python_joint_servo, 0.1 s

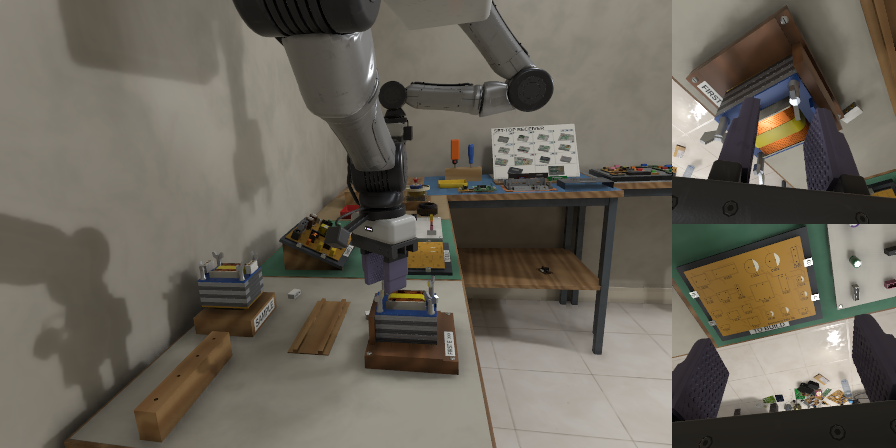R joints -42 9 1 139 7 -97 6, 143 -260 253, 0 0 -100, 1 -100 0, 94. L joints 5 59 -91 119 5 -60 -39, 69 270 132, 0 0 -100, 80 -60 0, 36. Torso joints 656. Base. Camera -59 857 379, 32 -92 -25, -95 -31 -7
right.servo_j([-0.728, 0.149, 0.014, 2.429, 0.122, -1.692, 0.099])
right.gripper.move(0.094)
left.servo_j([0.081, 1.024, -1.583, 2.076, 0.085, -1.049, -0.674])
left.gripper.move(0.036)
torso.move(0.656)
base.move(0.000, 0.000, 0.000)

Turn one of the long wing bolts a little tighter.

left.servo_j([0.039, 1.017, -1.505, 2.066, 0.108, -1.058, -0.482])
